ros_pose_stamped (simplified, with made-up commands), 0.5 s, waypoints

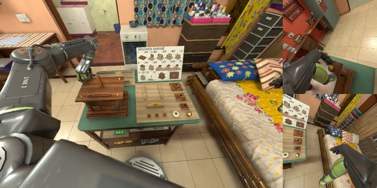R 410 -321 1182, 0 0 -100, 96 -26 -1, 96, tips 15 -12 123, 21 106 124, 4 106 125, -13 107 122, -28 104 102. L 457 517 981, 0 1 -100, 95 -32 0, 37, tips 15 -21 124, 24 -73 125, 6 -73 125, -10 -40 66, -21 -39 60. Base. Head 18 50. Camera 97 24 1416, 61 20 -77, 31 -95 0
right_pose: {position: {x: 0.4101, y: -0.3205, z: 1.1816}, orientation: {x: -0.795, y: -0.606, z: 0.002, w: 0.002}}
right_gripper: {position: 0.0960}
right_thumb: {thumb_x: 0.0149, thumb_y: -0.0120, thumb_z: 0.1231}
right_index: {index_x: 0.0211, index_y: 0.1057, index_z: 0.1242}
right_middle: {middle_x: 0.0039, middle_y: 0.1063, middle_z: 0.1253}
right_ring: {ring_x: -0.0125, ring_y: 0.1067, ring_z: 0.1216}
right_little: {little_x: -0.0282, little_y: 0.1044, little_z: 0.1022}
left_pose: {position: {x: 0.4572, y: 0.5173, z: 0.9807}, orientation: {x: -0.813, y: -0.582, z: -0.002, w: 0.003}}
left_gripper: {position: 0.0372}
left_thumb: {thumb_x: 0.0152, thumb_y: -0.0205, thumb_z: 0.1243}
left_index: {index_x: 0.0241, index_y: -0.0727, index_z: 0.1253}
left_middle: {middle_x: 0.0063, middle_y: -0.0726, middle_z: 0.1252}
left_ring: {ring_x: -0.0098, ring_y: -0.0400, ring_z: 0.0659}
left_little: {little_x: -0.0210, little_y: -0.0389, little_z: 0.0596}
base: {forward: 0.0000, left: 0.0000, turn_left: 0.000}
head: {pan: 0.314, tilt: 0.874}

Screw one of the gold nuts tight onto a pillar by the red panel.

right_pose: {position: {x: 0.4097, y: -0.3201, z: 1.1823}, orientation: {x: -0.794, y: -0.609, z: 0.000, w: 0.001}}
left_pose: {position: {x: 0.4568, y: 0.5179, z: 0.9814}, orientation: {x: -0.810, y: -0.587, z: -0.003, w: 0.003}}
left_gripper: {position: 0.0268}
left_thumb: {thumb_x: 0.0152, thumb_y: -0.0275, thumb_z: 0.1243}
left_index: {index_x: 0.0241, index_y: -0.0667, index_z: 0.1253}
left_middle: {middle_x: 0.0063, middle_y: -0.0666, middle_z: 0.1252}
left_ring: {ring_x: -0.0098, ring_y: -0.0400, ring_z: 0.0658}
left_little: {little_x: -0.0208, little_y: -0.0389, little_z: 0.0597}
base: {forward: 0.0001, left: -0.0002, turn_left: 0.000}
head: {pan: 0.314, tilt: 0.873}
